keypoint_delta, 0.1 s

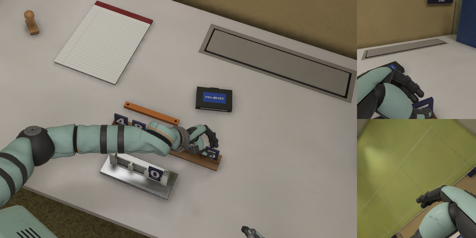R 165 815 237, -82 -16 55, 57 -28 77, 81, tips 13 -10 103, 18 89 104, 3 90 105. L 185 1101 606, 62 75 -23, -35 0 -94, 19, tips 13 -23 104, 18 -55 105, 3 -55 106. Camera 1168, 7 84 53, 100 -8 0

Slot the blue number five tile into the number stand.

R500500500 L500504500498500497501500505t500500500i500500500m500500500
